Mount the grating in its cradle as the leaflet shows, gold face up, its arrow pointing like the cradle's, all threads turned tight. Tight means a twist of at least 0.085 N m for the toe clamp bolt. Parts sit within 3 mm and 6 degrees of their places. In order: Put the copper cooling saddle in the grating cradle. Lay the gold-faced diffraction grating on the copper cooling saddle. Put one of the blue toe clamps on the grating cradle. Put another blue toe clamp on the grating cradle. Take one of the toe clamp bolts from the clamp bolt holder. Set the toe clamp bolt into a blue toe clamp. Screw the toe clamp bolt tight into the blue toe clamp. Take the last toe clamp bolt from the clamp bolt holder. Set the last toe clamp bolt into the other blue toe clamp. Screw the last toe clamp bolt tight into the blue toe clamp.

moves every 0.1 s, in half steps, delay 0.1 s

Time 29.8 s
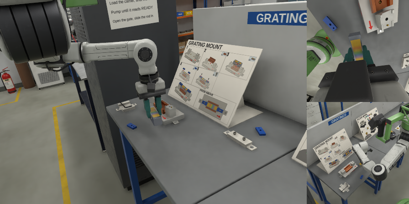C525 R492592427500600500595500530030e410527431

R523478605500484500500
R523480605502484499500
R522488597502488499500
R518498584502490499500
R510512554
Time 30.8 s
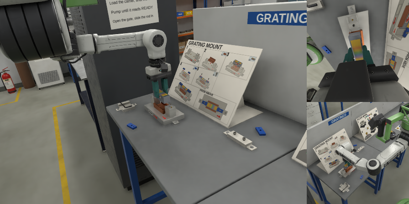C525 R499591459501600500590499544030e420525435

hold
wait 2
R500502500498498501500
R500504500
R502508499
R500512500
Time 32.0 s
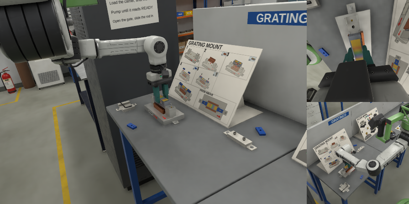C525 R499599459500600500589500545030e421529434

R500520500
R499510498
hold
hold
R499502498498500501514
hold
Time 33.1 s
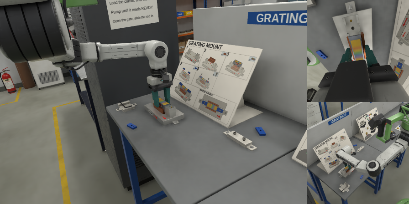C525 R499602459500600499589500545044e422531434

hold
R500488500
R501474497500500500494
R505456487500502500500e496474506
R513450469500504500500e501472508
R528460443503508501500e510478509
R543480417503510501500e524490510
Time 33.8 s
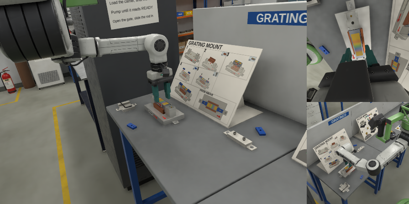C525 R501593454500600500590500543038e422526435

R553496406503514501500
R560504405501516502500
R566510409501516502500
R570510414503518501500e576510509
R575512420504518500500e590504507
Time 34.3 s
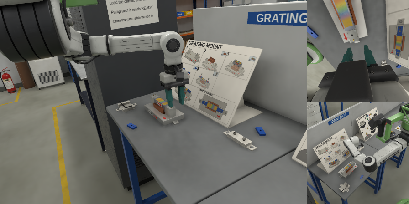C525 R516593431499600502595500531038e437528438

R582512426503520501500
R589512434503520501500
R595510442504520500500
R598510450504518500500
R601512457504518498500e608498478
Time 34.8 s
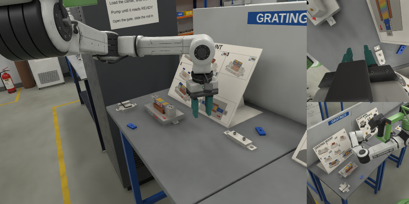C525 R539596413498600506599501514038e465530436

R605512466504518498500e608496472
R608510474504518498500e604496464
R610510482502516499500e601498457
R608514489504514498500e597496452
R602520494504512498500e587498450
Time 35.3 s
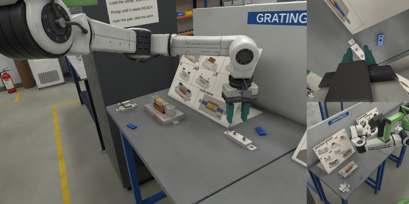C525 R567599405499600508600501498038e492529426

R586522498502510499500
R555524503501506497500
R525524502
R508514503
hold
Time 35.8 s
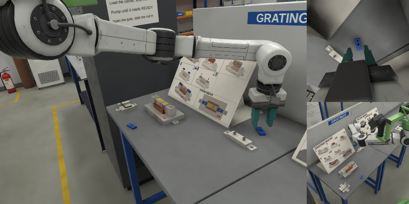C525 R582605405500600510600500492038e503531417

hold
hold
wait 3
R501512502500502500500
R499526503
R498530501501502502500
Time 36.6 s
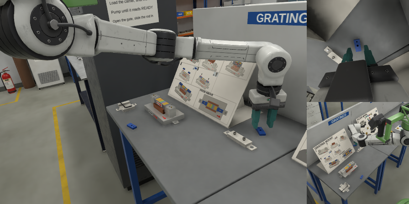C525 R582607405501600510600500492038e503532417

R499524498
R499514498
hold
hold
R500500500499500498462
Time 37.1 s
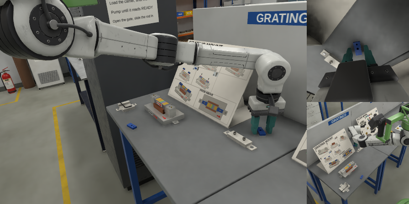C525 R582612405500599510600501491038e503534416

hold
R500498500500500500500
R500498500
hold
hold
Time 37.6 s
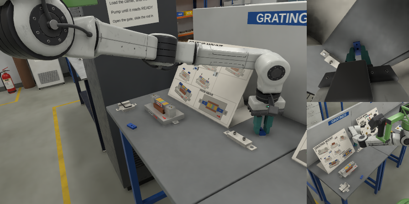C525 R582612405501599510600500491020e503534416

hold
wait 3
R500488500
R496474500
R474458496500498500500
R449452493500494500500e458476540
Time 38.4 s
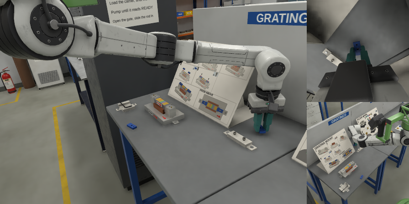C525 R580607405501599510600500492019e501532418

R420456497500490500500e437478551
R404466504500488500500e421486553
R395478519499488503500
R397484535499486503500
R404486551499484503500
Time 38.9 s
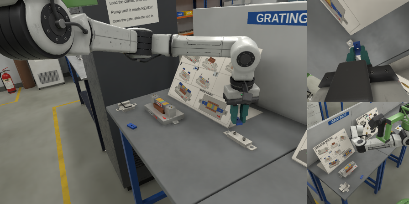C525 R554599409500599510600500503019e480529431

R412488564498484501500e409488532
R419488576500484500500
R425488580500484500500
R430488582501482502500
R432486585501482502500e429486511
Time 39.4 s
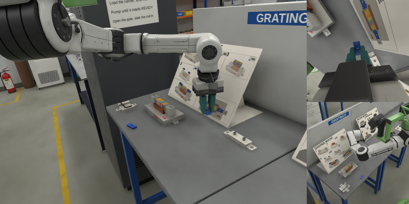C525 R536596427498599510599500517019e457527438

R433486587500482500500e430482508
R432488585500484500500e428486504
R431488584500484500500e431488501
R430488582500484500500e436488499
R425486580501484502500e438488496
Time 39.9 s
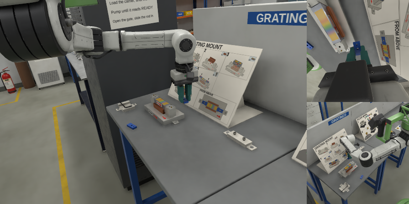C525 R519593450497599510595500531019e439523439

R424486576501486502500e439490493
R420486573500486500500e438488492
R419490569500488500500e441488490
R422498561500490500500e447496488
R432506550502492499500e456500488
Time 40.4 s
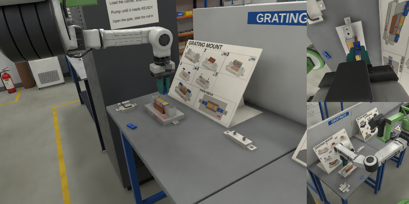C525 R498590468495599509591500542019e423521437

R457516531
R482522514501498502500
R497516503
hold
hold
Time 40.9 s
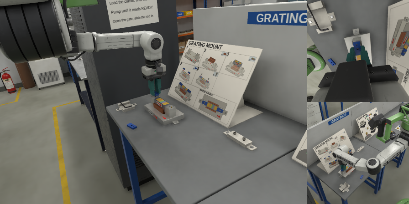C525 R493594473495599509590501544019e420523436

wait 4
R501502497502500499500
R501504497
R501508497
R500510500
R500512500
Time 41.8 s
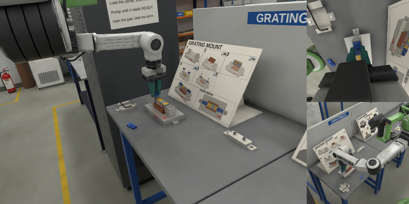C525 R493595472495599510590500544019e420524435

R500512500
hold
hold
R500502500500500500515
hold
hold
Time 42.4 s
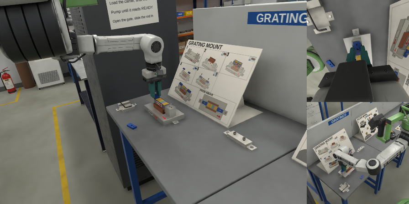C525 R493597472495599510590500544019e421524435

hold
R500502500
hold
hold
hold
R499488498
